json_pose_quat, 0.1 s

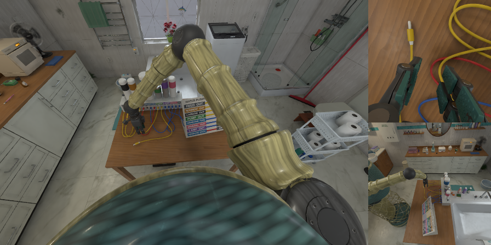R 725 111 898, 1 2 -100, 99 -14 1, 37. Base. Head -18 52. Camera 122 -24 1662, 59 -19 -79, -31 -95 0
{"arm": {"position": [0.725, 0.111, 0.898], "rotation": [0.004, -0.755, -0.655, -0.012], "gripper": 0.037}, "base": [0.000, 0.000, 0.000], "head": [-0.312, 0.908]}

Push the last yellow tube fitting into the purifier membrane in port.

{"arm": {"position": [0.694, 0.140, 0.884], "rotation": [0.009, -0.666, -0.746, -0.008], "gripper": 0.038}}
